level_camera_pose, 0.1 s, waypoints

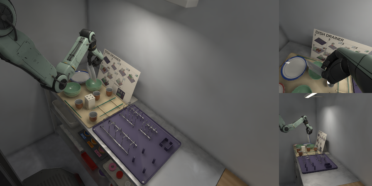R -247 652 1064, -39 92 4, 77 30 56, 0, tips 19 49 147, 31 67 149, 8 67 149, -13 52 67. Base. Camera 1729, 10 63 77, 99 -16 0
R438663516461592504577530556000t500500500i500500500m500500500r500500500 B500500500

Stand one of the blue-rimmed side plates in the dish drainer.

R454659505457589516585534540000t501511496i499492497m500494498
